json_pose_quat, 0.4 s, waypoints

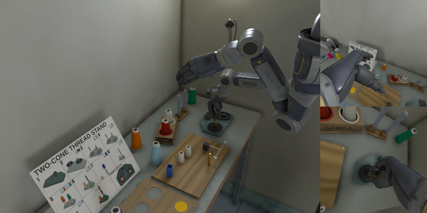R 469 -214 70, -34 16 -93, 84 -39 -38, 0, tips 14 41 123, 25 54 125, 5 47 120, -9 40 61, -21 40 55. L 451 120 453, 44 -41 -80, -73 -69 -4, 96, tips 15 12 123, 21 -106 124, 4 -106 125, -13 -107 122, -28 -104 102. Base. Camera 78 919 865, 47 -71 -53, -84 -54 -2
{"right": {"position": [0.469, -0.214, 0.070], "rotation": [0.162, -0.828, -0.527, 0.104], "gripper": 0.000, "thumb": [0.014, 0.041, 0.123], "index": [0.025, 0.054, 0.125], "middle": [0.005, 0.047, 0.120], "ring": [-0.009, 0.040, 0.061], "little": [-0.021, 0.040, 0.055]}, "left": {"position": [0.451, 0.120, 0.453], "rotation": [0.107, 0.868, -0.382, 0.299], "gripper": 0.096, "thumb": [0.015, 0.012, 0.123], "index": [0.021, -0.106, 0.124], "middle": [0.004, -0.106, 0.125], "ring": [-0.013, -0.107, 0.122], "little": [-0.028, -0.104, 0.102]}, "base": [0.000, 0.000, 0.000]}

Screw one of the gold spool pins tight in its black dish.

{"right": {"position": [0.472, -0.215, 0.070], "rotation": [0.190, -0.968, -0.163, 0.035], "thumb": [0.021, 0.076, 0.102], "index": [0.019, 0.037, 0.117], "middle": [0.005, 0.038, 0.115], "ring": [-0.010, 0.041, 0.057], "little": [-0.021, 0.040, 0.052]}, "left": {"position": [0.452, 0.121, 0.453]}}
